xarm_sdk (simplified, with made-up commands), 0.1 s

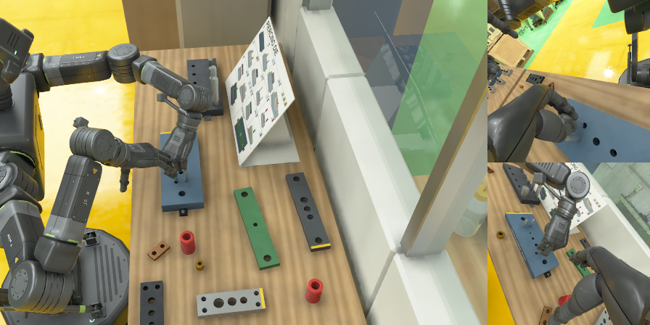R 369 -270 223, 0 1 -100, 91 42 0, 96, tips 15 -12 123, 21 106 124, 4 106 125, -13 107 122, -28 104 102. L 455 -146 88, 0 0 -100, 71 71 0, 1, tips 14 -38 124, 24 -52 125, 6 -58 125, -10 -43 56, -22 -42 51. Base. Camera 384 -1108 1163, 19 65 -74, 97 -26 1
right.set_servo_cartesian([369.0, -269.9, 222.8, 179.8, -0.3, 115.0])
right.set_gripper_position(850)
right.move_thumb(15.0, -12.1, 123.1)
right.move_index(21.1, 105.7, 124.2)
right.move_middle(4.0, 106.3, 125.3)
right.move_ring(-12.5, 106.7, 121.6)
right.move_little(-28.1, 104.4, 102.2)
left.set_servo_cartesian([454.6, -145.8, 88.3, -179.8, 0.1, 135.0])
left.set_gripper_position(12)
left.move_thumb(14.4, -38.4, 124.1)
left.move_index(23.7, -51.5, 125.5)
left.move_middle(5.8, -58.1, 125.2)
left.move_ring(-10.4, -43.0, 55.8)
left.move_little(-22.0, -42.1, 50.6)
base.move(0.0, 0.0, 0.0)

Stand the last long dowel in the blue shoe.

right.set_servo_cartesian([369.1, -269.8, 222.7, 179.8, -0.3, 115.0])
right.move_thumb(14.9, -12.0, 123.1)
left.set_servo_cartesian([455.0, -141.2, 85.5, -176.9, 1.0, 135.0])
left.set_gripper_position(0)
left.move_thumb(15.4, -46.6, 121.4)
left.move_index(22.8, -48.4, 124.0)
left.move_middle(6.1, -51.5, 122.3)
left.move_ring(-10.7, -43.1, 55.4)
left.move_little(-21.5, -41.7, 50.8)
